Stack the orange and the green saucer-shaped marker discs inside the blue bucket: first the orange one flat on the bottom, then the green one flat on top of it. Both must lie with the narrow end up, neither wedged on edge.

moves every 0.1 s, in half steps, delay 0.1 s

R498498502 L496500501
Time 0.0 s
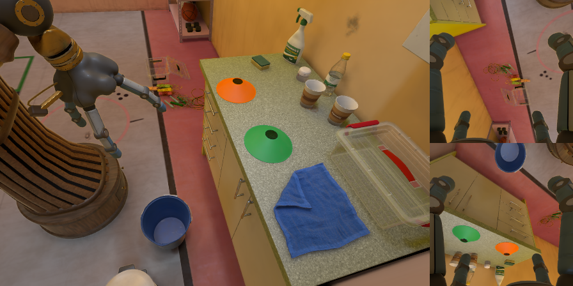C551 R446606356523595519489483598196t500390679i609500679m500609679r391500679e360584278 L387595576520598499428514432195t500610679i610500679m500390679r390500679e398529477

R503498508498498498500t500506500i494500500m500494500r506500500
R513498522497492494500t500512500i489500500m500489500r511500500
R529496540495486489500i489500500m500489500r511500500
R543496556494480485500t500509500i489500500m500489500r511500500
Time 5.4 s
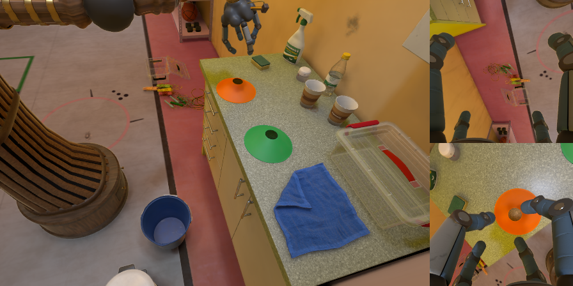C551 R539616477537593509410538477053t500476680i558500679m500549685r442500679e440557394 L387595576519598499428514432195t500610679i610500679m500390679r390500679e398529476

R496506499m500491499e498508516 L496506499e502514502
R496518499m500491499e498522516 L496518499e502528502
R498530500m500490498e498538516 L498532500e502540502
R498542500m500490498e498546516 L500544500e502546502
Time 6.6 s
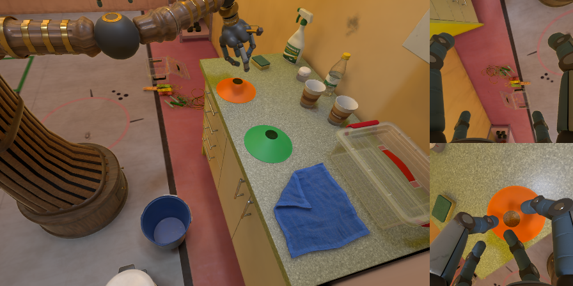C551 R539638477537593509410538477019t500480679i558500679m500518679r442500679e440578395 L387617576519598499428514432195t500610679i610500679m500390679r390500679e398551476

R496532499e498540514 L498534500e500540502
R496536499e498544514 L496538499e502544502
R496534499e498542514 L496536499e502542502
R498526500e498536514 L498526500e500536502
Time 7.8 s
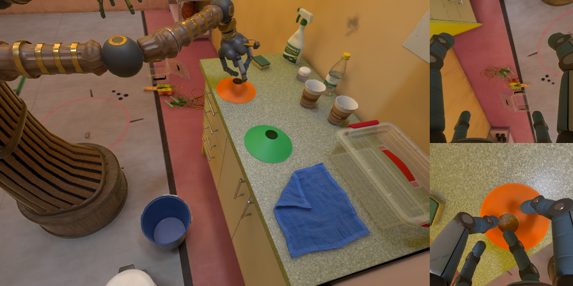C551 R539649477537593509410538477019t500480679i558500679m500518679r442500679e440590397 L387628576519598499428514432195t500610679i610500679m500390679r390500679e398562476

R515528506497500506500
R512532504498500504500
R510532503
R508528501500500502500
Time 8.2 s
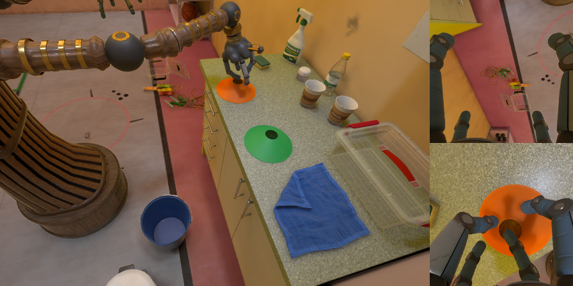C551 R543656478532595508408533477019t500480679i558500679m500518679r442500679e438592408 L387628576519598499428514432195t500610679i610500679m500390679r390500679e398562476

R506522501
R504520502
R508518501501502494500
R514518504501500490500
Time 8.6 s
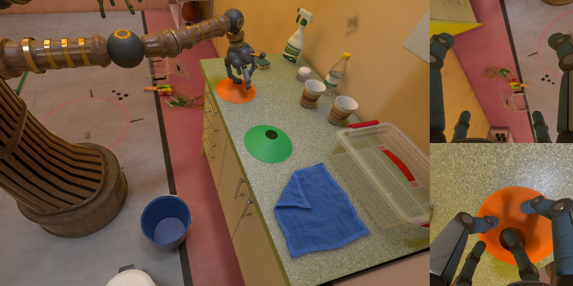C551 R545661479531595508408532477019t500480679i558500679m500518679r442500679e436595414 L387628576519598499428514432195t500610679i610500679m500390679r390500679e398562476

R518516502502500488500
R516512504504500488500
R508504501
hold
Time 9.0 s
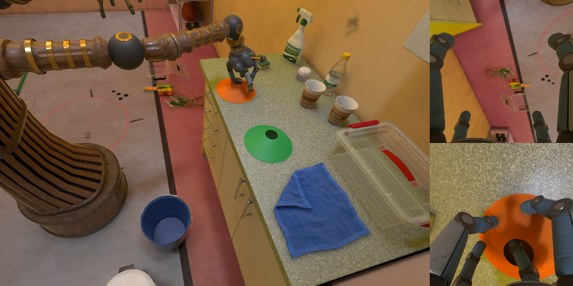C551 R550665480537592509411538477019t500480679i558500679m500518679r442500679e436597414 L387628576519598499428514432195t500610679i610500679m500390679r390500679e398562476

hold
hold
hold
hold
R492498497
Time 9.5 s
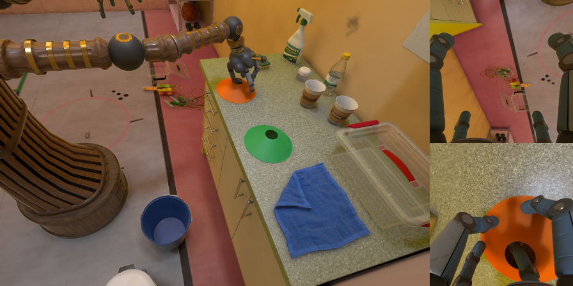C551 R550665480538592510411539477019t500480679i558500679m500518679r442500679e436597414 L387628576519598499428514432195t500610679i610500679m500390679r390500679e398562476

R491498495
hold
hold
hold
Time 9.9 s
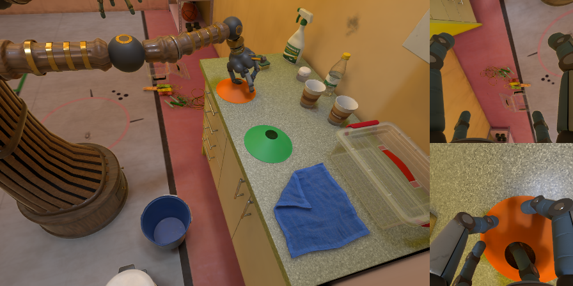C551 R550665480538592510411539478019t500480679i558500679m500518679r442500679e437597413 L387628576519598499428514432195t500610679i610500679m500390679r390500679e398562476

Rt500504500m500497500
Rt500505499
Rt500505499
Rt500505499m500497500
Rt500505499m500497500
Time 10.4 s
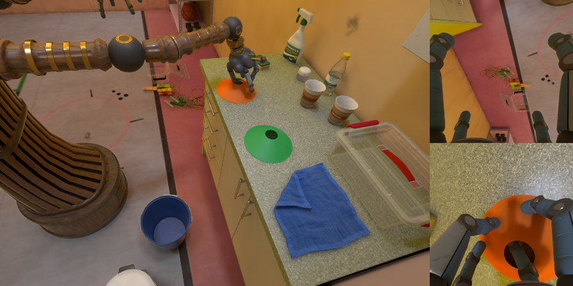C551 R550665480538592510411539478011t500485678i558500679m500515679r442500679e437597413 L387628576519598499428514432195t500610679i610500679m500390679r390500679e398562476

Rt500505499
Rt500505499m500496499
Rt500505499m500495498
Rt500506498m500494497
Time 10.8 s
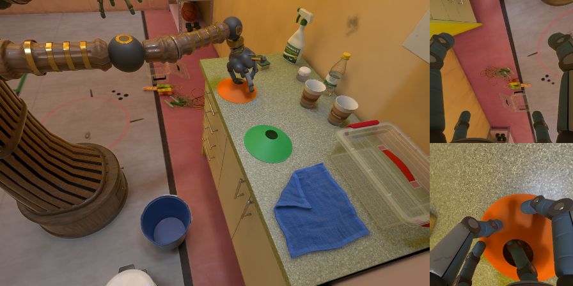C551 R550665480538592510411539478003t500491677i558500679m500513679r442500679e437597413 L387628576519598499428514432195t500610679i610500679m500390679r390500679e398562476

Rm500493497
Rt500506498
Rt500507498
R494496497t500509495
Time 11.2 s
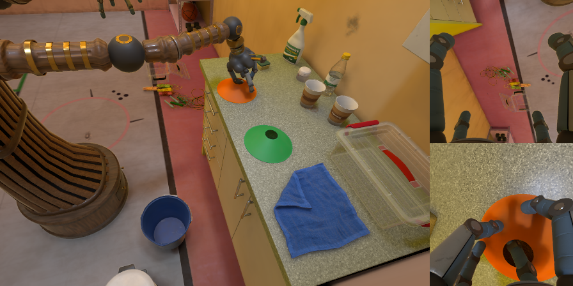C551 R550665480538592510411539478001t500492678i558500679m500513680r442500679e437597413 L387628576519598499428514432195t500610679i610500679m500390679r390500679e398562476

R492486497t500508496
R492472497t500504498m500493497
R488454496501500496500
R481440493501500494500e509474463 Le502506500
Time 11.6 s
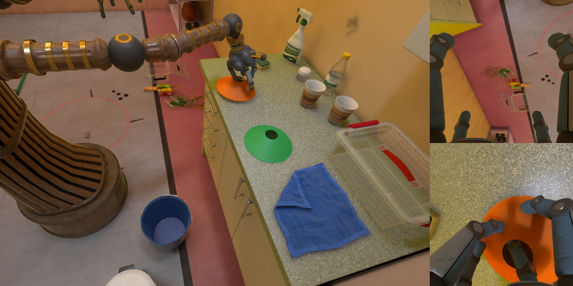C551 R549659480539591510411541478000t500493679i558500679m500513680r442500679e438595409 L387628576519598499428514432195t500610679i610500679m500390679r390500679e398562476

R477440489503500494500e510474451
R473446490503500492500e509480449
R475460493503500494500e507486465
R480474495501500496500
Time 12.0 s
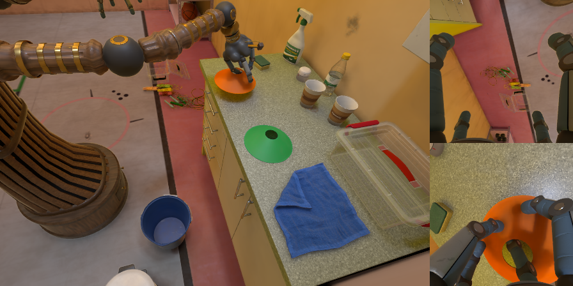C551 R545649478544589511414546478000t500493679i558500679m500513680r442500679e440590397 L387628576519598499428514432195t500610679i610500679m500390679r390500679e398562476

R490488497500500498500
hold
R496498499
hold
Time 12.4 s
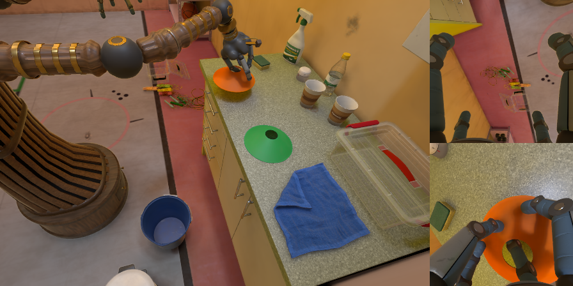C551 R543647478545588511414547478000t500493679i558500679m500513680r442500679e440589393 L387628576519598499428514432195t500610679i610500679m500390679r390500679e398562476

R494496497
R488496484500500498500
R476498469501502496500
R459498444501504494500
R445498424501504492500
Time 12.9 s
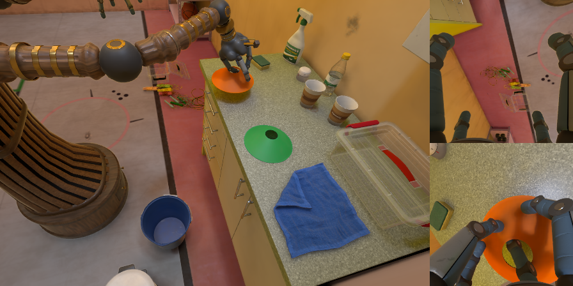C551 R540647473548587511415549479000t500493679i558500679m500513680r442500679e441589380 L387628576519598499428514432195t500610679i610500679m500390679r390500679e398562476

R439500413503504492500e488502377
R437504411503504492500
R435506409501504492500
R435510411501504492500
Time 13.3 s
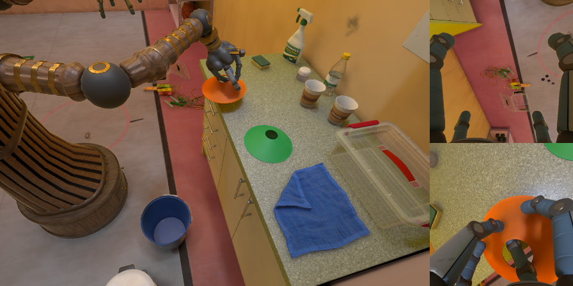C551 R527647454555583511419556483000t500493679i558500679m500513680r442500679e436589352 L387628576520598499428514432195t500610679i610500679m500390679r390500679e398562476

R435514411501506494500
R437516411501506494500e463510409
R437520411501506494500
R437526411501506494500
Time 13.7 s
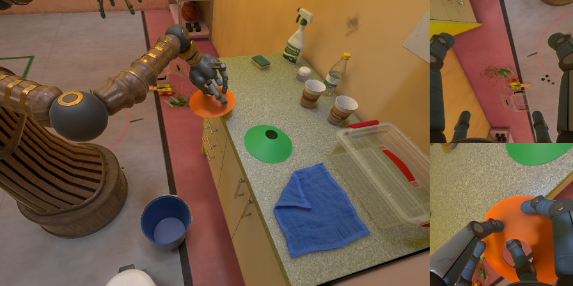C551 R513650435560579509422561487000t500493679i558500679m500513680r442500679e427592330 L387628576519598499428514432195t500610679i610500679m500390679r390500679e398562476

R439534413501506496500
R440540416501506496500
R444550420501506496500
R447558425500508498500
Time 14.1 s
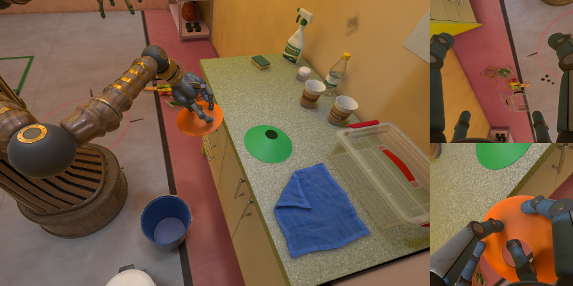C551 R500658415564576508424565491000t500493679i558500679m500513680r442500679e415599311 L387628576519598499428514432195t500610679i610500679m500390679r390500679e398562476

R453566429500508500500
R458576436500506502500
R465584447499508504500
R470590454499508504500
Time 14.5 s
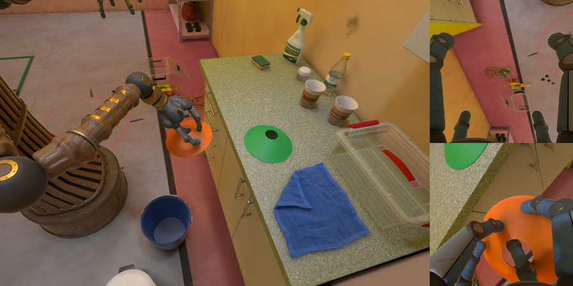C551 R491674400565576505424565496000t500493679i558500679m500513680r442500679e403610301 L387628576519598499428514432195t500610679i610500679m500390679r390500679e398562477

R469594458499508506500
R469594460499508506500
R469594462499506508500
R467594461499506508500
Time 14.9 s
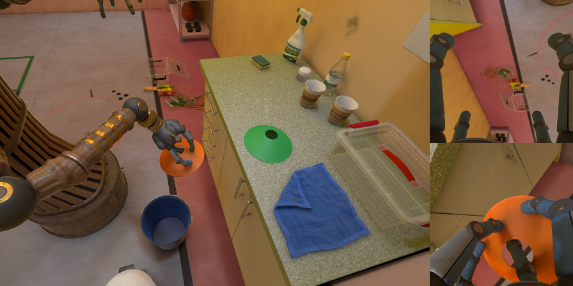C551 R485695391562579501421562500000t500493679i558500679m500513680r442500679e395621298 L387628576519598499428514432195t500610679i610500679m500390679r390500679e398562477

R464594463499508508500
R464594463499508508500
R462594465499506508500
R462594465499506510500
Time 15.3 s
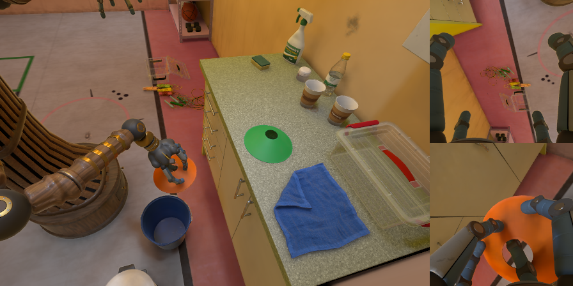C551 R477717382557582497418557504000t500493679i558500679m500513680r442500679e388630296 L387628576519598499428514432195t500610679i610500679m500390679r390500679e398562477

R462592467498506512500
R460592467498508512500
R461586471501508510500e475542505
R463578475501506510500e477538505
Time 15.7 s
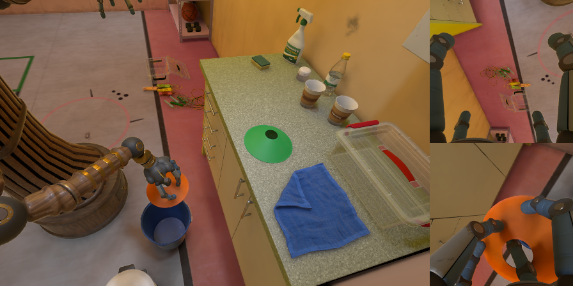C551 R469738375550587494414550508000t500493679i558500679m500513680r442500679e382639296 L387628576519598499428514432195t500610679i610500679m500390679r390500679e398562477

R472558480499504508500
R481536488
R489516494
hold
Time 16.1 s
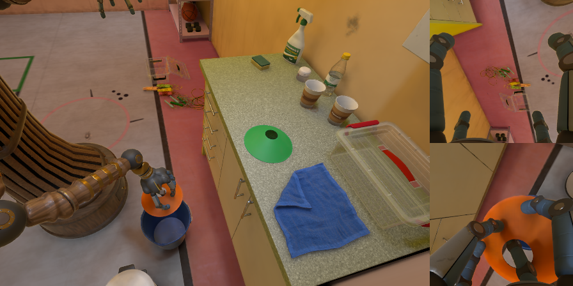C551 R464750371546589493412546510000t500493679i558500679m500513680r442500679e379643297 L387628576519598499428514432195t500610679i610500679m500390679r390500679e398562477

hold
R500496502500500502500
hold
hold
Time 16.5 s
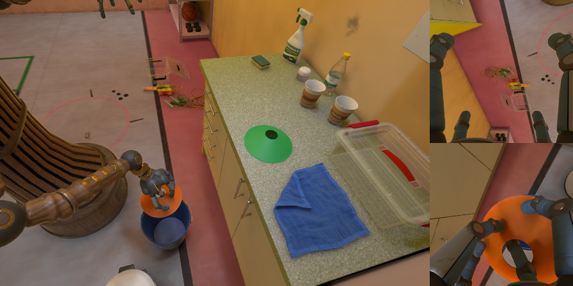C551 R464750371545589493412546510000t500493679i558500679m500513680r442500679e380642297 L387628576519598499428514432195t500610679i610500679m500390679r390500679e398562477

hold
hold
R500498502
R501498504
